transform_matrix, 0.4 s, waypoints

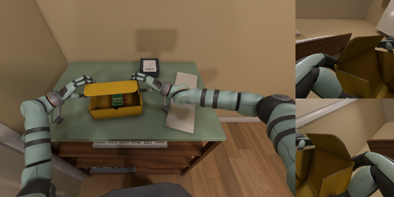R 547 -18 143, 44 76 -48, 18 45 88, 56, tips 12 5 104, 17 75 106, 3 74 105. L 545 179 145, 46 -75 -48, -19 44 -88, 57, tips 12 -5 104, 18 -74 106, 3 -74 105. Base. Camera 121 -10 542, 65 -9 -76, -12 -99 1
right matrix: -0.878 0.178 0.443 0.547 0.474 0.448 0.759 -0.018 -0.063 0.876 -0.477 0.143; gripper: 0.056; thumb: 0.012 0.005 0.104; index: 0.017 0.075 0.106; middle: 0.003 0.074 0.105
left matrix: -0.867 -0.194 0.458 0.545 -0.494 0.439 -0.750 0.179 -0.056 -0.878 -0.476 0.145; gripper: 0.057; thumb: 0.012 -0.005 0.104; index: 0.018 -0.074 0.106; middle: 0.003 -0.074 0.105
base: 0.000 0.000 0.000

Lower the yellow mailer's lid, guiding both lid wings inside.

right matrix: -0.866 0.066 0.495 0.538 0.471 0.441 0.764 -0.017 -0.168 0.895 -0.413 0.130; thumb: 0.014 0.005 0.104; index: 0.018 0.072 0.106
left matrix: -0.855 -0.076 0.514 0.536 -0.492 0.436 -0.754 0.179 -0.167 -0.897 -0.410 0.132; gripper: 0.055; thumb: 0.014 -0.006 0.104
